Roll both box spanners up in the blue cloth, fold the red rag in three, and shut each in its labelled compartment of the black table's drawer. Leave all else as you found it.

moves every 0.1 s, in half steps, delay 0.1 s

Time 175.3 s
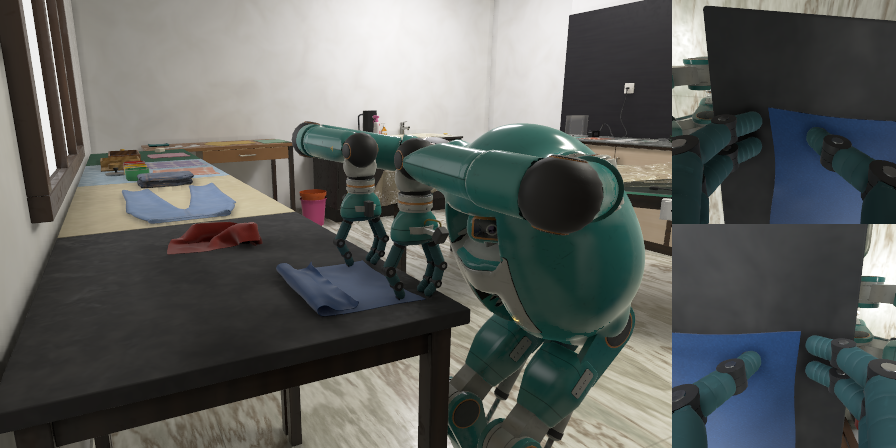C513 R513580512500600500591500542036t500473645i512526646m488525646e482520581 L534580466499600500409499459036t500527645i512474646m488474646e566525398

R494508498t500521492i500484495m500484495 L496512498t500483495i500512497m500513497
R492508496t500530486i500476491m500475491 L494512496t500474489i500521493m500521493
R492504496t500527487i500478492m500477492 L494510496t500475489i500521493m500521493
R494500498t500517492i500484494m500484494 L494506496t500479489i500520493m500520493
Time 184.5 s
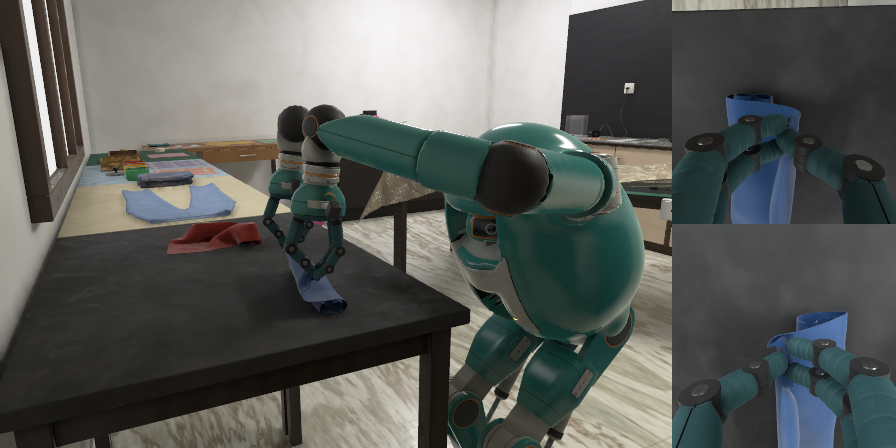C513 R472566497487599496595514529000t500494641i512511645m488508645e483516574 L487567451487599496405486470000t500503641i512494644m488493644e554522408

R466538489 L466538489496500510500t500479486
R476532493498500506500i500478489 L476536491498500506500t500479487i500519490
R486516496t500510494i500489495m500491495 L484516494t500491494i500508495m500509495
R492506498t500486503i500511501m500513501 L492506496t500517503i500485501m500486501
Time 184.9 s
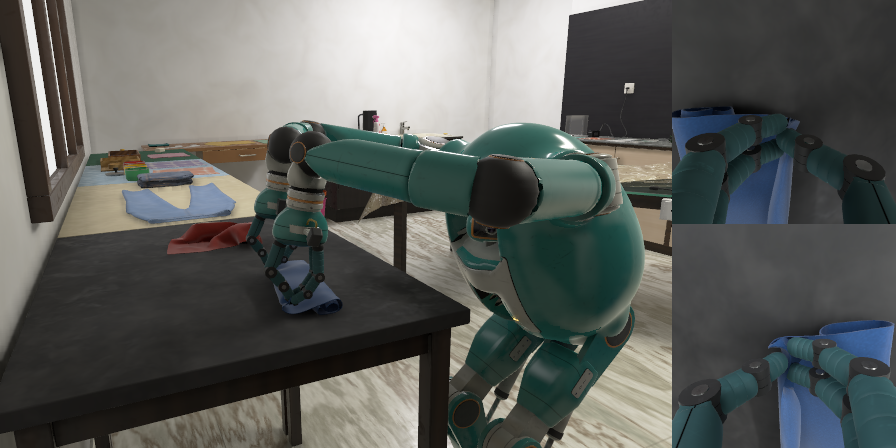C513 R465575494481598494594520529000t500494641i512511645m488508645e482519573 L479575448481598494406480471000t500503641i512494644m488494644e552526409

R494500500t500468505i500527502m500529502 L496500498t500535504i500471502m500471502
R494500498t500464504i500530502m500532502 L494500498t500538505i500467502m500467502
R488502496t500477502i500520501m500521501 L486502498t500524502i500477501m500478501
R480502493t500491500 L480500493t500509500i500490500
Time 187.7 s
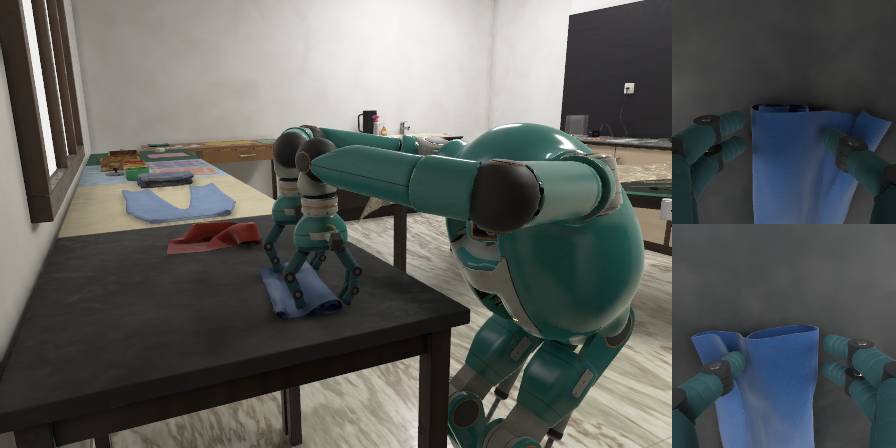C513 R478578499500600500595500530062t500460646i512539647m488539647e481522574 L493579454500600500405500470062t500540645i512461646m488461646e552527408

R500508502
hold
hold
Rt500509500i500492500m500492500 Lt500492500i500508500m500508500
Rt500512500i500488500m500488500 Lt500488500i500512500m500512500
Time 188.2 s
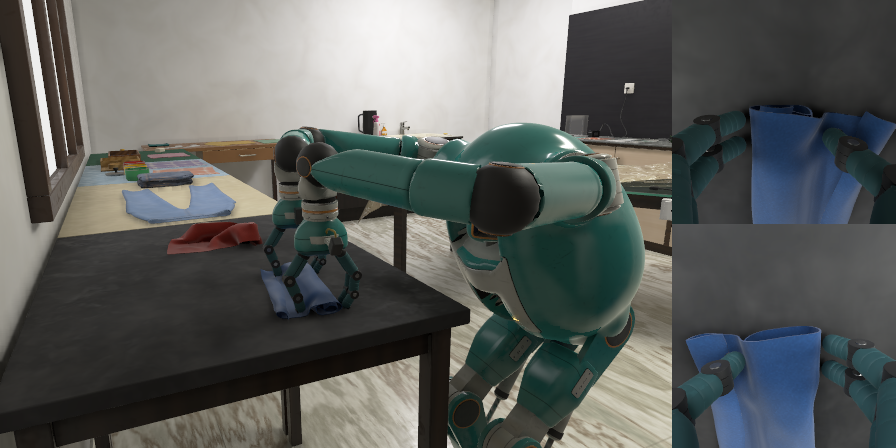C513 R478579499500600500595500530062t500460646i512539647m488539646e481523574 L493580454500600500405500470062t500540645i512461646m488461646e552528408

Rt500512500i500488500m500488500 Lt500488500i500512500m500512500
R498504500t500512500i500488500m500488500 Lt500489500i500512500m500512500
Rt500513500i500488500m500488500 Lt500489500i500512500m500512500
Rt500505500i500492500m500492500 Lt500492500i500507500m500508500
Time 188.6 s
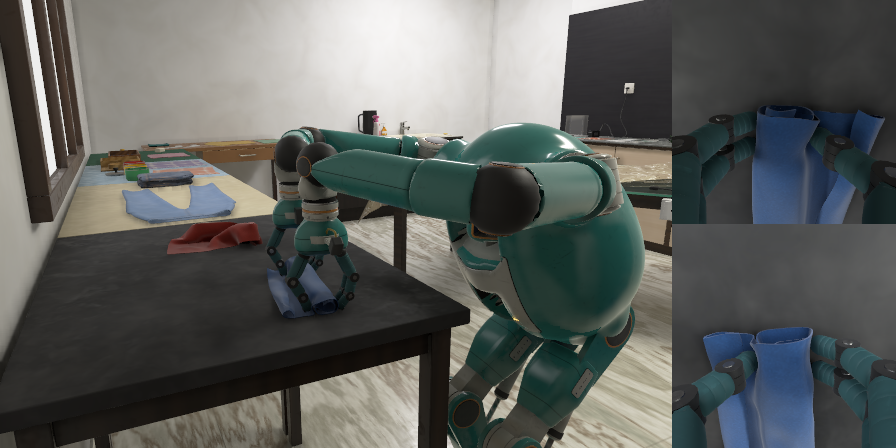C513 R479579499500600500595500530038t500472646i512527647m488528647e481523574 L493580455500600500405500470038t500528645i512474646m488472646e552528408

Rt500514495i500489497m500490497 Lt500487496i500509497m500510497
Rt500527488i500480493m500480493 Lt500475489i500519493m500520493
Rt500534482i500475489m500475489 Lt500468483i500525489m500526489
Rt500525486i500480491m500479491 Lt500475486m500523490
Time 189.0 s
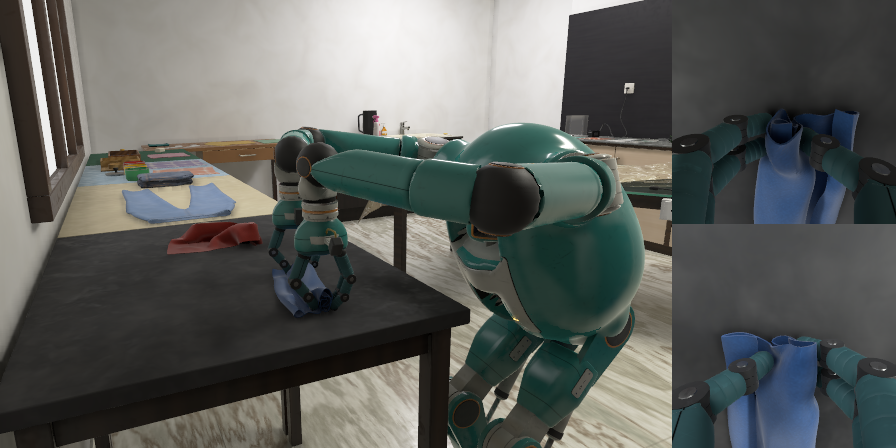C513 R478580499500600500595500530009t500488642i512513644m488515644e481523574 L493581454500600500405500470011t500513642i512487644m488484645e552528408

Rt500522488i500482492m500479491 L500500500t500480489i500517493m500519492
hold
Rt500522487 Li500518492m500519492
Ri500481491m500477490 Lt500479488i500519491m500520491
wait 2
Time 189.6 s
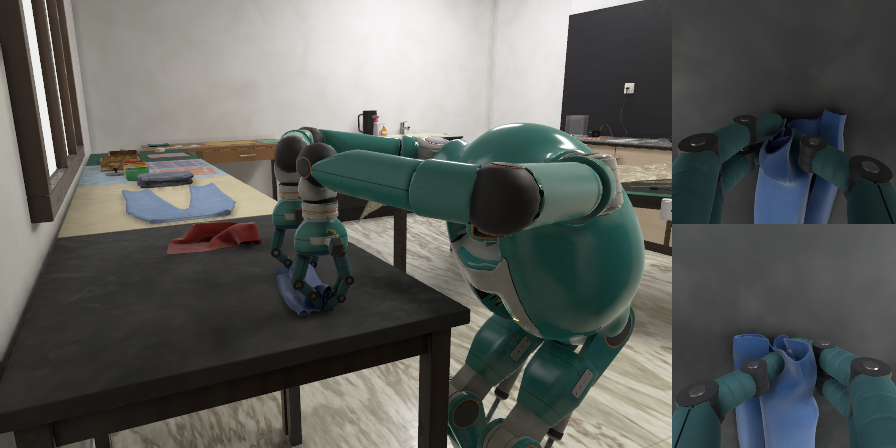C513 R478580499500600500595500530002t500493641i512510644m488514645e481523574 L493580454500600500405500470000t500507641i512491644m488490644e552528408

R500494500t500523486 L500494500i500520491
R500480500 L500480500t500478487
R500466500i500481491 L500466500i500520490m500521490
R500454500 L500454500i500520490
R500452500 L500452500i500521490
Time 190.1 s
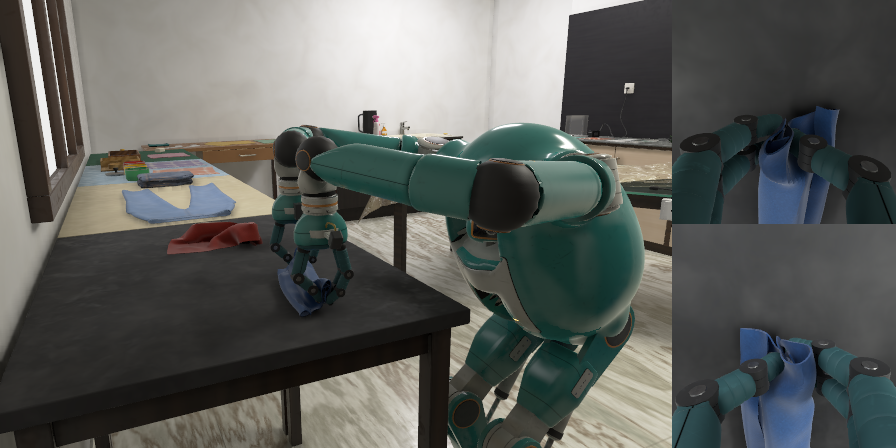C513 R478576499500600500595500530002t500493641i512509644m488514645e482522574 L493577454500600500405500470000t500507641i512491644m488490645e552526408

R500456500 L500456500t500477486
R500472500 L500470500
Li500521489m500522489
R500498500
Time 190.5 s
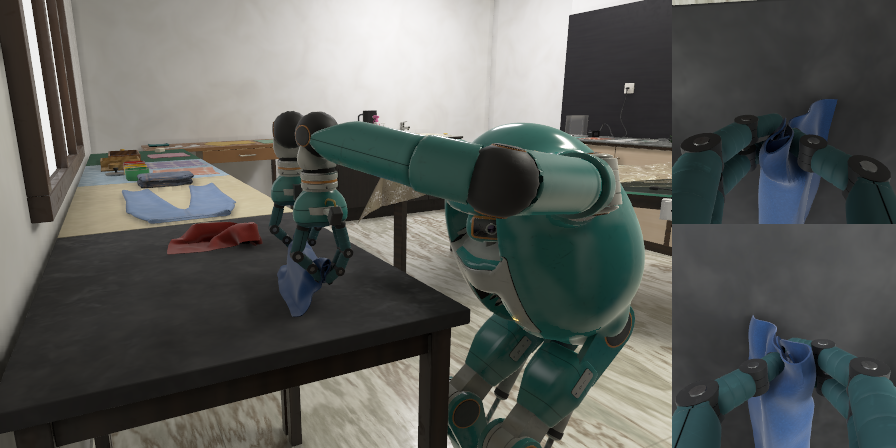C513 R478567499500600500595500530002t500492641i512509644m488514645e482518573 L493568454500600500405500470000t500507641i512491645m488490645e552522409

hold
hold
R518490508500496498500 L518492508502496500500
R538480517500494496500e504484516 L540482517502494498500
R561468526502492494500e505476520 L563472528502492496500
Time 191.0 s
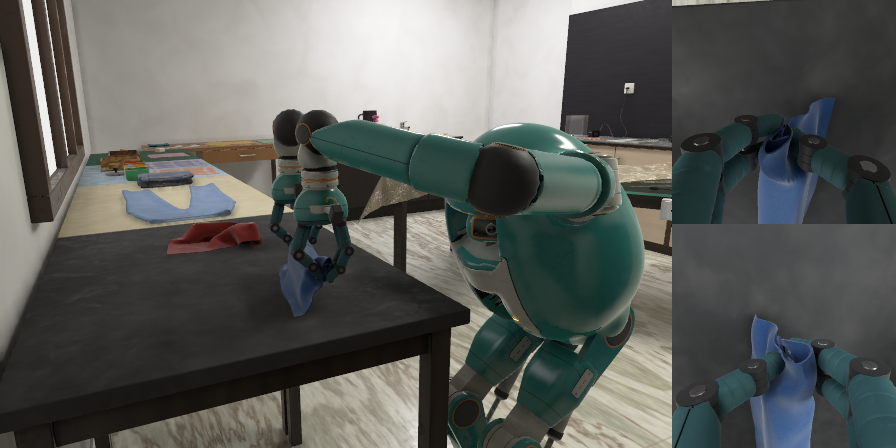C513 R480566499501600500595499531002t500492641i512509644m488514645e482517574 L494567455500600500405500469000t500507642i512491645m488490645e553522409

R579462534504490492500e505478524 L579468536502490494500
R589464538502490492500e507478526 L589468540502490492500
R591474540504492490500i500481491e505484526 L595472543504492490500
R583486538504494488500e504492518 L595482543504494488500
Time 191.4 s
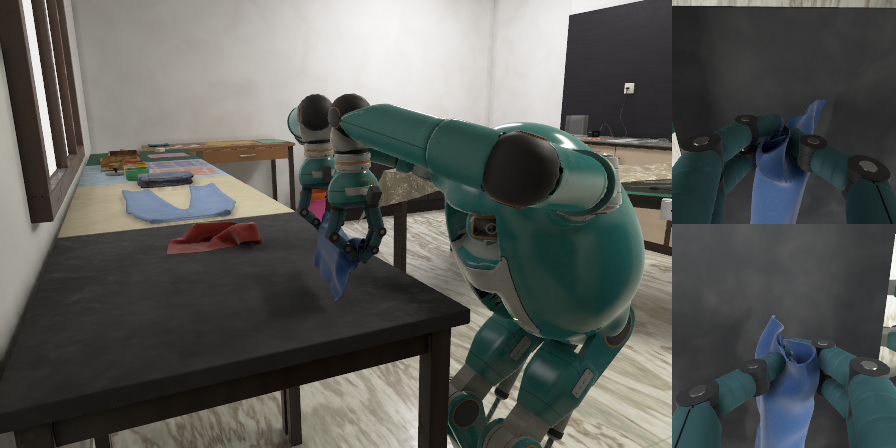C513 R496559506505600502592495538002t500493641i512509644m488514645e484512579 L510561462504600502407504463000t500507641i512491645m488490645e557518406

R575496532504498490500m500476489e504490514 L591490540504496488500
R571504530504500490500 L587500540506498488500
R565502528504500490500 L577502536506500488500
R551502521504500492500 L559504528504500490500
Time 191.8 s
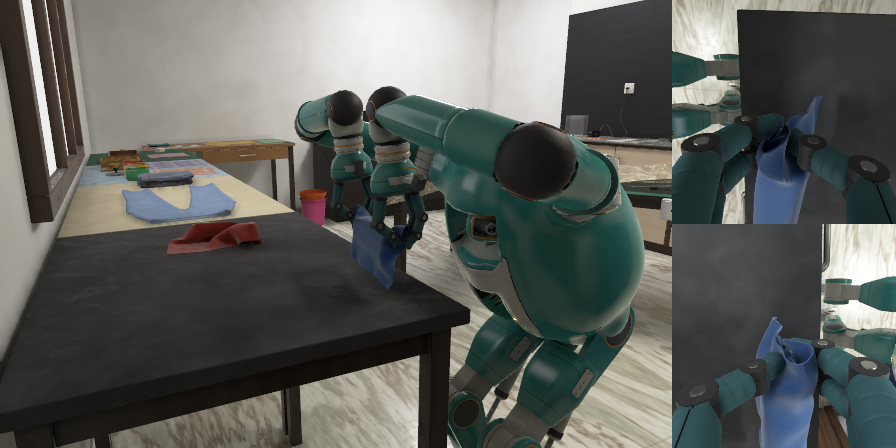C513 R513558514511599505591488540002t500493641i512509644m488514646e484510582 L530559471511599505409512460000t500507641i512491645m488490645e561516404

R534504515502500494500 L537504519
R510510504500500498500 L514510506
R490518496498500504500 L492518498500500502500
R474530487496500508500 L472530489498500508500
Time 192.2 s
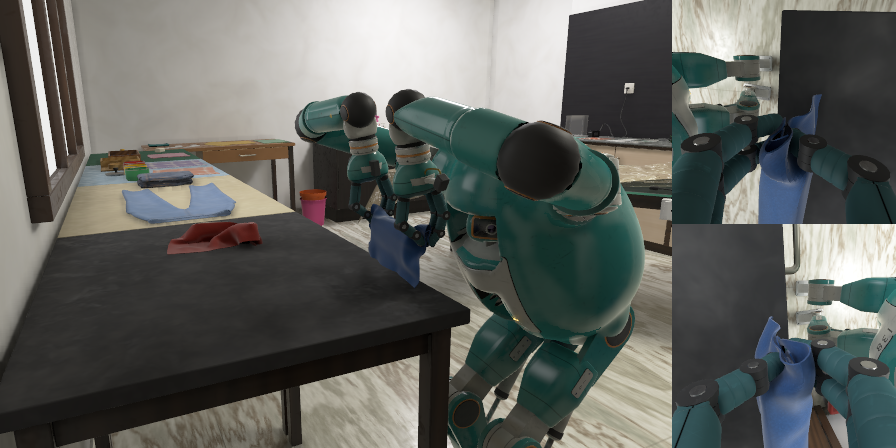C513 R520559518515599507590484539002t500493641i512509644m488514646e484511583 L539560475515599506410516460000t500507641i512491645m488490645e561516403

R464538483496500510500 L462540483496500512500
R457540481494500514500 L459542481492500516500
R457538481491500520500e498508502 L457538481491500520500
R458534483489500522500t500524486 L458532483491500522500
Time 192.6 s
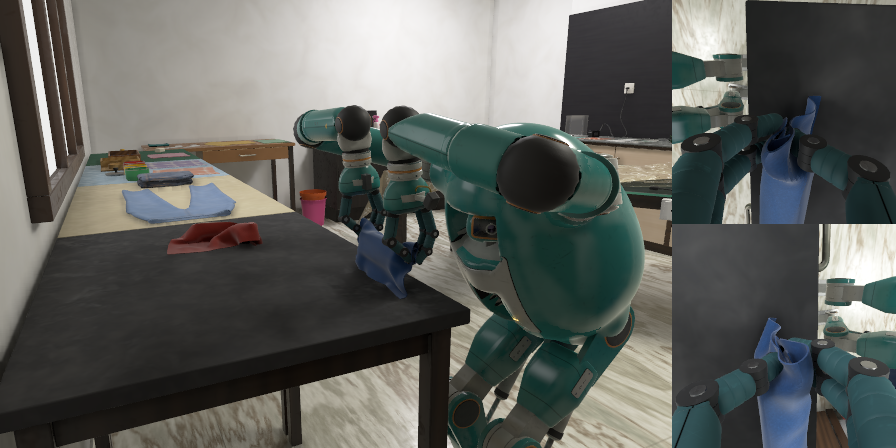C513 R513567514507600503591492540002t500492641i512509644m488514646e483515583 L532568471507600503409508460000t500507641i512491645m488490645e561520402

R464528483489500522500 L464528483491498520500e502504498
R476528489494500516500 L476526489492500516500
R488528494496500510500t500524485i500480490 L486528494496500510500
R494522498 L494524498498500506500
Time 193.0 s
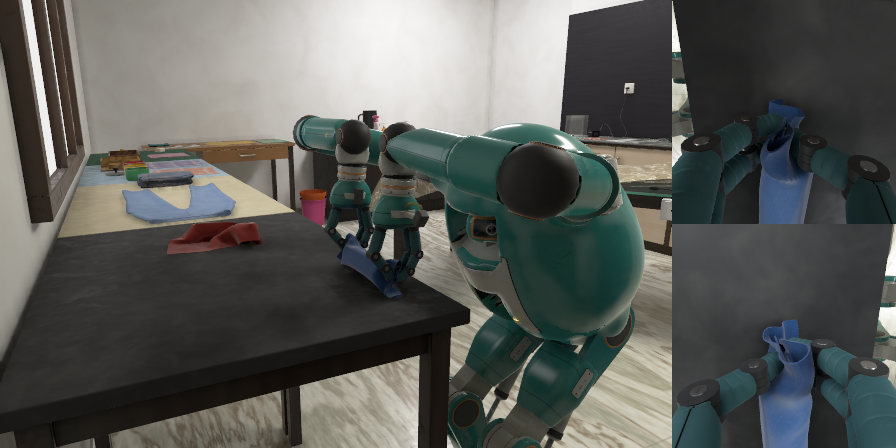C513 R505574511493600497591507540002t500492642i512509644m488514646e483517583 L524574468493600497409493460000t500507642i512491645m488490645e561522402

R496516498498500504500 L496518498m500521489
R498510500t500515492i500488495m500484493 Lt500486492i500513494m500513494
Rt500497500i500504500m500499498 L500502500t500504500i500497499m500498499
Rt500483503i500514502m500510500 Lt500518504i500485502m500487502
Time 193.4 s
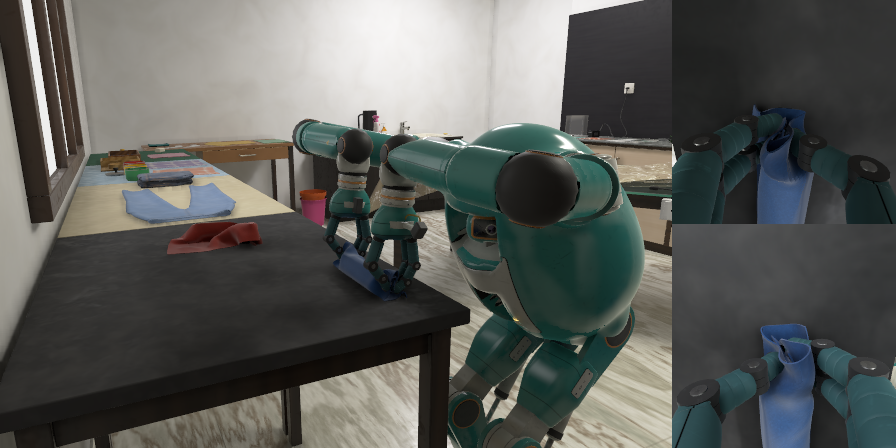C513 R504577510490599496591511540002t500492642i512509644m488514646e483519583 L523578468491600496409490460000t500507642i512491645m488490645e561524402

Rt500481503i500516502m500512501 Lt500520504i500483502m500485501
Rt500482503i500513502m500511502 Lt500517503i500485502m500485501
Rt500493501i500506501m500505501 Lt500506501i500494501m500494501
Rt500499500m500501500 Lm500499500
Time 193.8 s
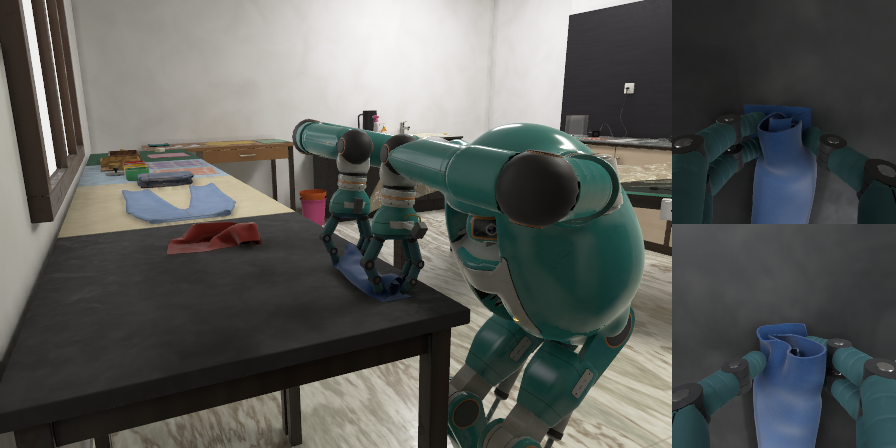C513 R504578510490599496591511540032t500475645i512523646m488524646e483519583 L523578468491599496409490460032t500526645i512477646m488476646e561524402

R500498500t500501500i500501500m500501500 Li500499500m500500501
R498494504 L502496494m500500499
R496488510 L504488490m500499500
R494478516 L506478486m500500499
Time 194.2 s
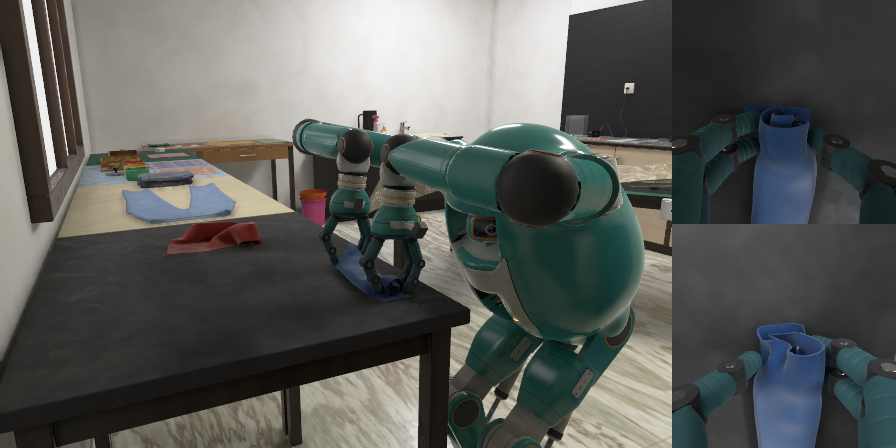C513 R504577511490599496591511540035t500473645i512526647m488526647e483518583 L523578467491599496409490460036t500527646i512474647m488474647e561524401

R492466516 L508466484m500500501
R492444508 L502444484
R490428492500500498500 L492428484500498500500
R477440463502498496500e503472468 L469440467500494498500
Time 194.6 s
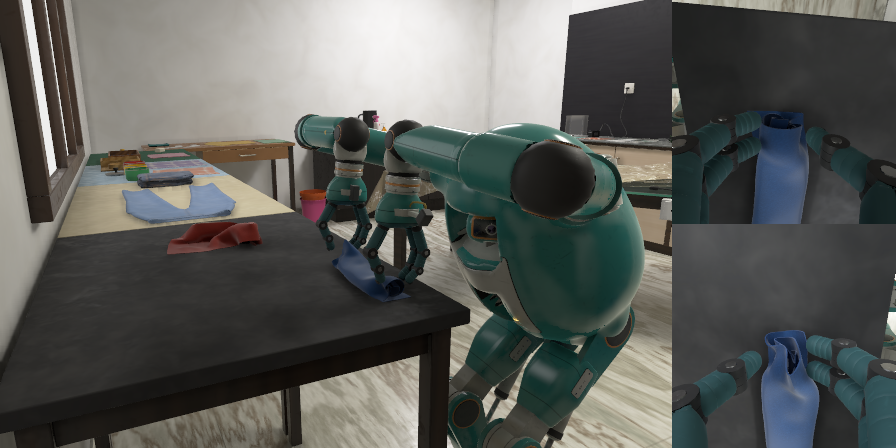C513 R502569513490599495591511540035t500473645i512526647m488526647e484515587 L524570464491599496409490460036t500527646i512474647m488474647e565520400

R462466437504496496500e498484442 L445468446502492496500m500500499
R450484419504496496500 L432486430504490496500
R448492415502498494500 L428494426502488496500
R448494415502498494500 L426494426502488496500
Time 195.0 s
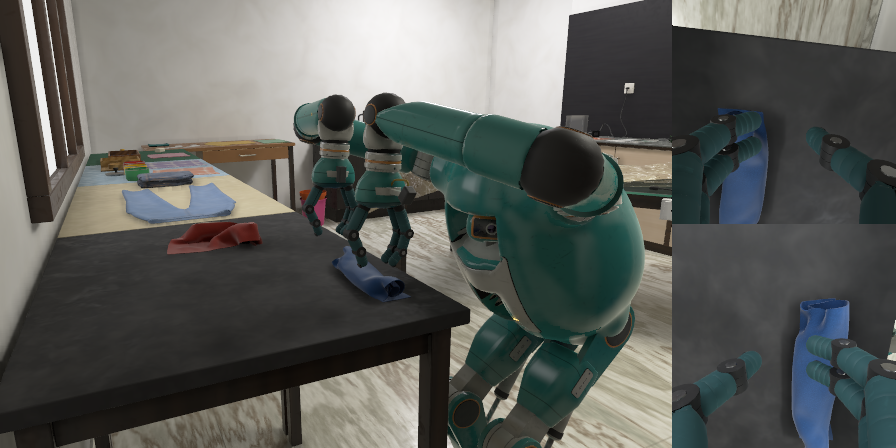C513 R495560501493600497590507542035t500473645i512526647m488526647e484511576 L514561454493600497411492455036t500527646i512474647m488474647e567518399

R446494415502496496500 L424494426502490496500e482500512
R444494412502496496500 L426494424502490496500e480500513
R448494415500496496500 L426494426502488498500e471500519
R456494429500498498500 L424496426500488498500
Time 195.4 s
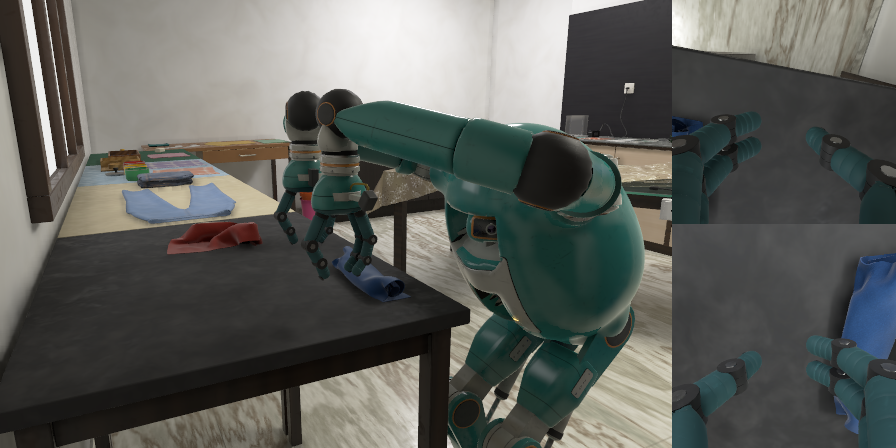C513 R484559483498600500590502544035t500473645i512526647m488526647e485513557 L498560438497600499415497448036t500527646i512474647m488474646e563518401

R467496447500498500500 L426494428500490498500
R481498471 L438496440500492498500
L455496457500494500500
L475498477500496500500
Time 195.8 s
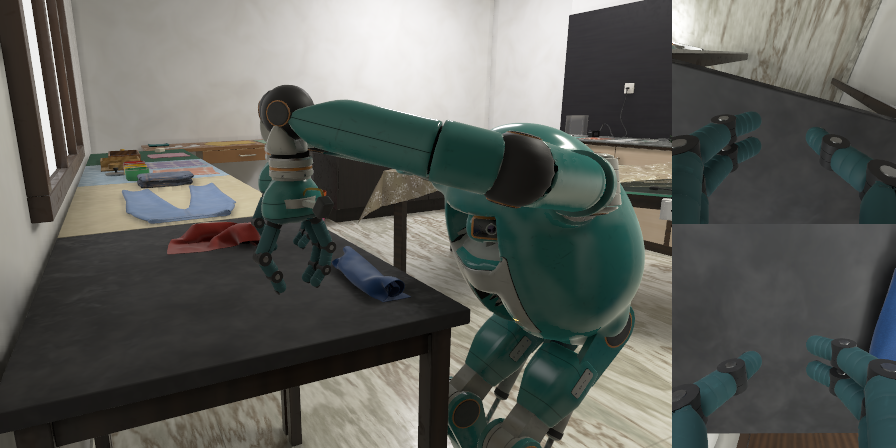C513 R477558471500600500589500546035t500473645i512526647m488526647e489514544 L483559423500600500419500441036t500527646i512474647m488474646e554518408

R500500500500500500500
hold
hold
hold
